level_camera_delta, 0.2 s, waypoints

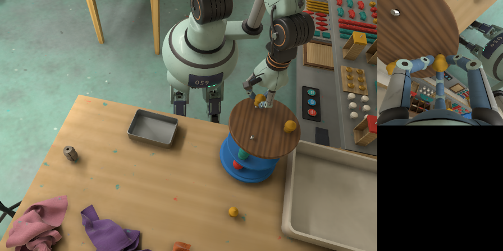R 258 667 514, 0 100 0, -7 0 100, 27, tips 0 -22 146, 18 11 146, -18 10 146. Base. Camera 962, 5 85 52, 100 -6 0

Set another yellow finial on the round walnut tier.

R500503500500500500485t500507497i491495496m510495495 B500500500
